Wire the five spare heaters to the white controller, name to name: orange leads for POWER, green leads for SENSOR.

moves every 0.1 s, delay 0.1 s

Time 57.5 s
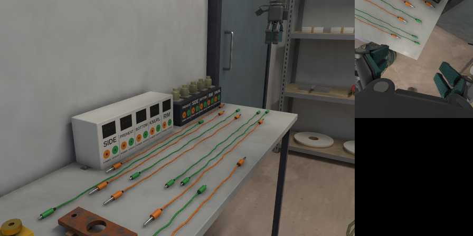C518 R603527582499600499543501590112e608411477

hold
B502500506
B506500521
R498500499 B510500538
R496500499 B513501548
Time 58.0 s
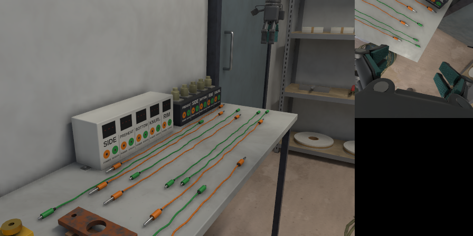C518 R595527580499600499539501592112e606411476

R497500499 B513501546
B509500532
R503499500 B504500514
R505499501
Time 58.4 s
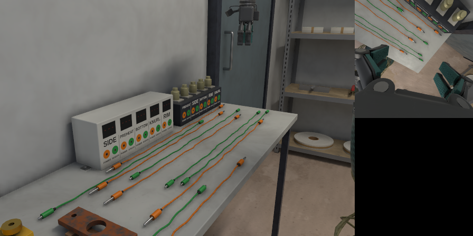C518 R569527572500600499528501596112e593411470

hold
hold
hold
hold
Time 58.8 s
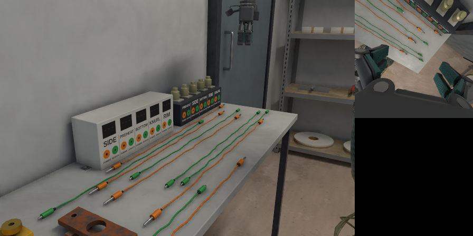C518 R570527573500600499528501596112e592411470

hold
hold
hold
hold
R500505500e500506500
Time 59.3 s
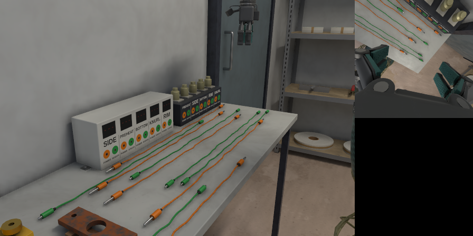C518 R570527573500600499528501596112e592411470

R500514500e500514500
R500520500e500520500
R500520500e500521499
R500516499e501518499
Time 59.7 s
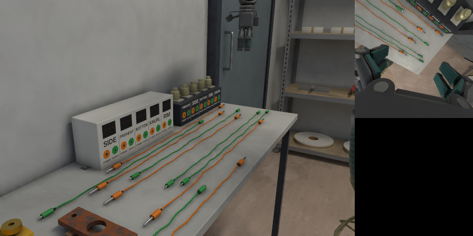C518 R570533573500600499528501596112e592416471

R500509499e501510499
hold
hold
hold
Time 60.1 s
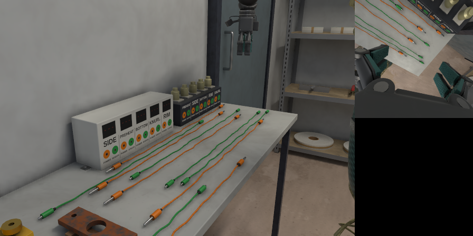C518 R570537573500600499528501596112e593421470

hold
R496503497500505500460
R490507495500511500460
R481512491500519500460
R474517488501526500460e474516488
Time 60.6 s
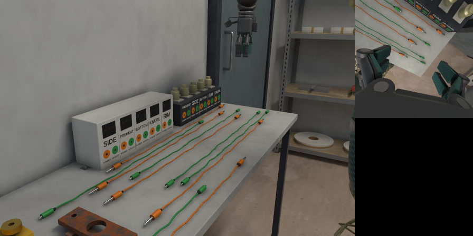C518 R568538572500600499536501593096e590423469

R471521487501531501476e484510494
R469522486500533501500e487509497
R470523486500534501500e489508498
R468524485501534501500e492505501
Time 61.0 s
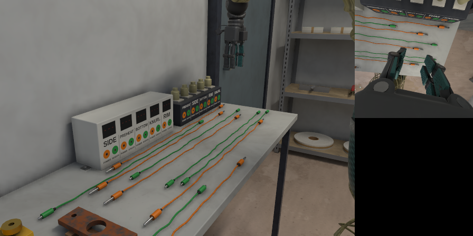C518 R557547566499600500573501569048e581428465

R468522484501534501500e495503503
R469521485500534501500e494504505
R469522486500535501500e493506506
R468523486500535501500e492507507
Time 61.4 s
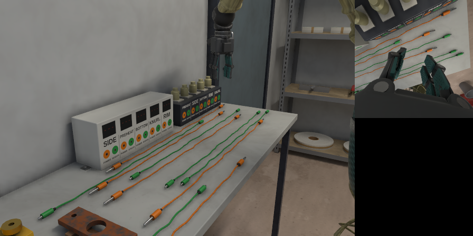C518 R543557559500600501597500524048e577431466

R468525485500534501500e490508508
R469526485500533500500e489509510
R471532486500532500500e486512512
R475538489501528501500e483515514
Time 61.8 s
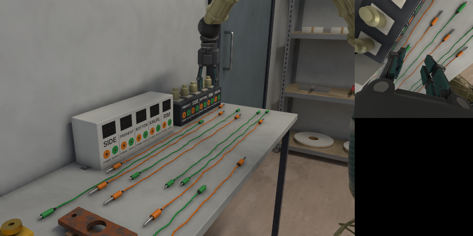C518 R529568552501600501596499473048e572435468

R484541493500518501500e485514520
R493540496500508501500e487514521
R499531499
R501520500
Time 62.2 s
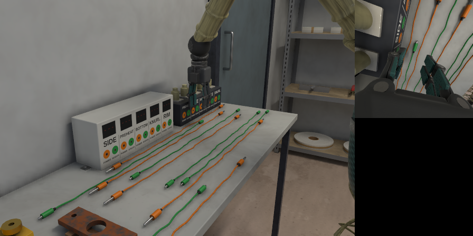C518 R522585548501600501584500446048e564442475

R500511499
R501507499500500500500
hold
R500500500
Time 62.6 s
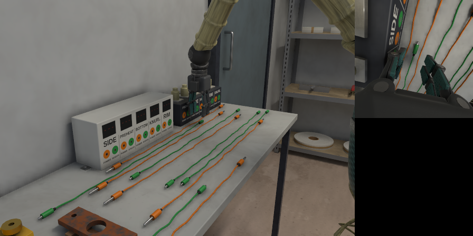C518 R522592548501600501584500446048e562445478

hold
hold
R495502494500500500463
R490505486
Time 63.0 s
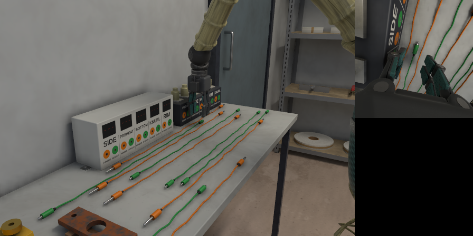C518 R522592548501600501584500446048e562445479

R484507479500501500500
R482509476
R486514481
R492518490
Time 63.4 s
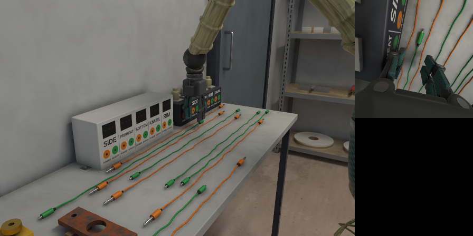C518 R516595540501600501584500445045e559448473

R497516496
R499511499
R500507499
R501505500500500500519
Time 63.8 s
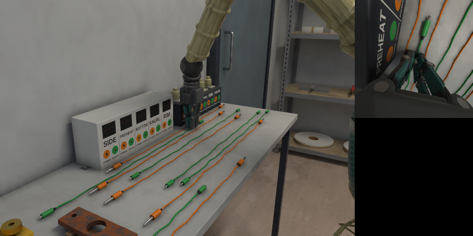C518 R514601537501600501584500445011e556451473

hold
R502500500
R502501500
R502501502500500500488
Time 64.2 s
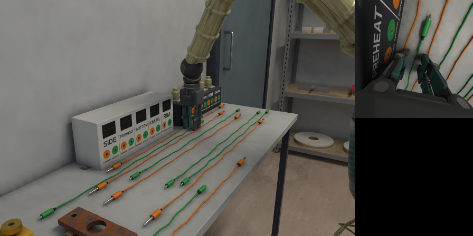C518 R514602537501600501584500445030e555452474

R506501508
R510501514
R514500520
R516500523
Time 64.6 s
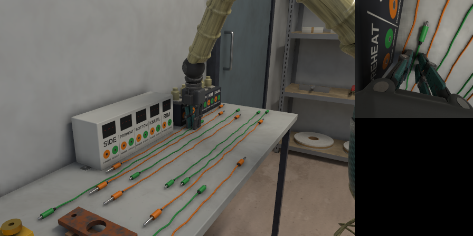C518 R516603540501600501584500445018e556451478

R513500518
R509501512
R504504506
R501506502
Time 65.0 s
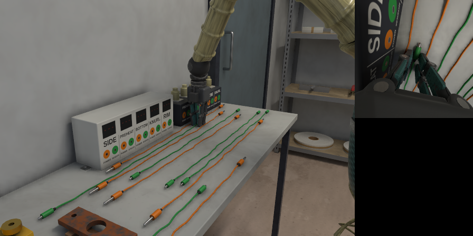C518 R521603548501600501584500445018e558450485

R500507500501500500491
R500507500501500499491
R500507501501500499492
R499506501501500500494
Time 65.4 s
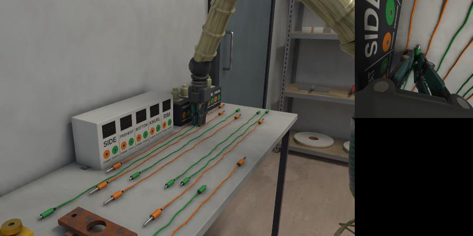C518 R522603549501600500584500445011e558450486

R500506501502500500494
R500506501501500499494
hold
hold
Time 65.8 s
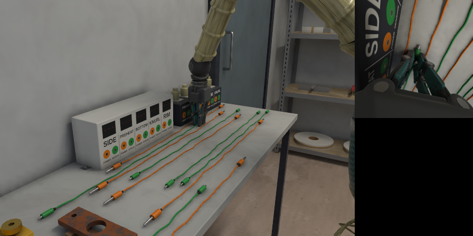C518 R522603549501600500584500446011e558450486

R500494501
R500480501501500500500
R499464499501499500500
R501458497501496500500
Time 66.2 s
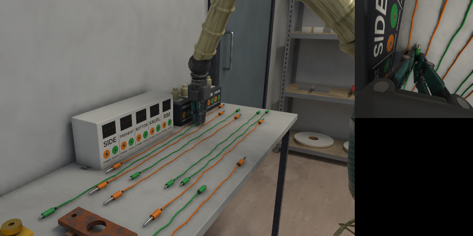C518 R522599549501600501584500445011e560448483

R502465497500490500500
R503477498499483499500
R505489497499476499500e516486507
R506496495500470500500e517487514
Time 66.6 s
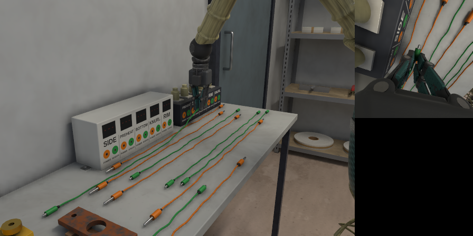C518 R523585548501600502591500459011e567440479

R507499494500467500500
R507500494500466500500
R507501494500465500500
R507500494500465500500
